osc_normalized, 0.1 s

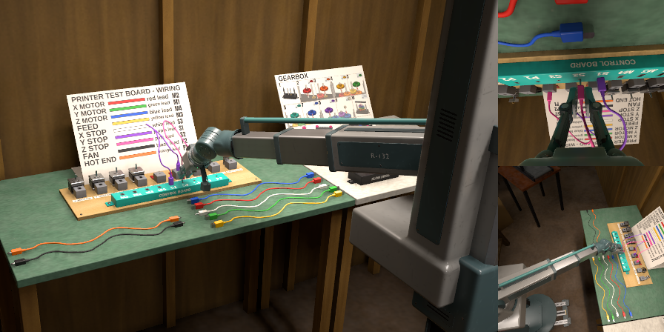R 852 302 876, 71 4 -70, -2 100 3, 11. Base. Camera -798 1046 1691, 79 -47 -40, -49 -87 4

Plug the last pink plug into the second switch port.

[0.000, 0.000, 0.000, 0.000, 0.000, 0.000, 1.00, 0.000, 0.000, 0.000]
